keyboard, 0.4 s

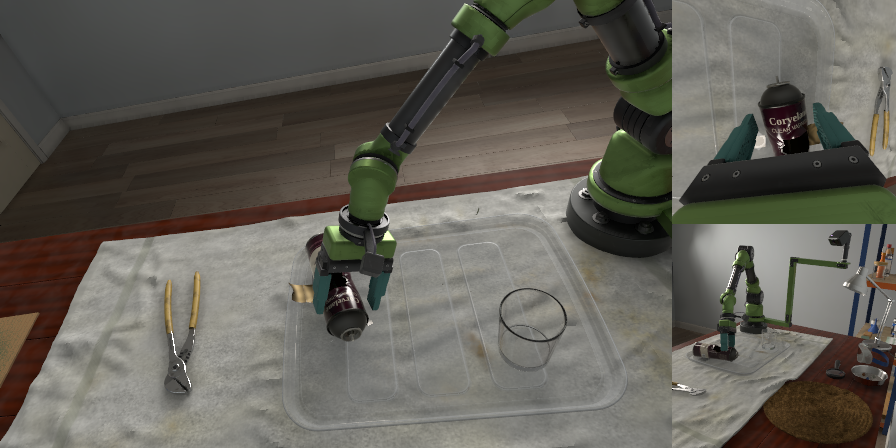R -82 547 390, -32 91 -25, -90 -38 -22, 78. Camera 615, -13 69 71, 98 18 0

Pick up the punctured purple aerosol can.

> a6 f16 s4
